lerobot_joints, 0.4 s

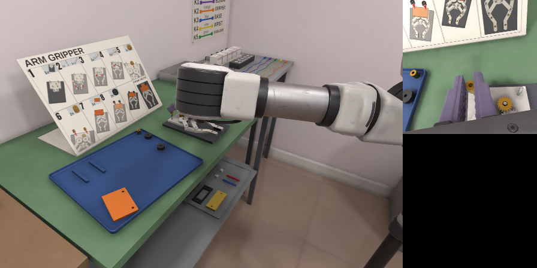R joints -31 94 106 107 147 77 -100, 866 -135 69, 80 15 -59, 18 -98 -1, 12. Torso joints 628. Base. Camera 362 499 467, 43 -73 -53, -85 -53 4
{"j1.pos": -31.1, "j2.pos": 94.0, "j3.pos": 106.1, "j4.pos": 106.7, "j5.pos": 146.7, "j6.pos": 76.8, "j7.pos": -100.5, "grip.pos": 11, "t1.pos": 628.4, "forward.pos": 0.0, "left.pos": 0.0, "turn_left.pos": 0.0}

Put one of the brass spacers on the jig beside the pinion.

{"j1.pos": -30.7, "j2.pos": 94.2, "j3.pos": 107.4, "j4.pos": 106.4, "j5.pos": 147.0, "j6.pos": 76.1, "j7.pos": -101.5, "grip.pos": 0, "t1.pos": 626.0, "forward.pos": -0.1, "left.pos": 0.0, "turn_left.pos": 0.0}
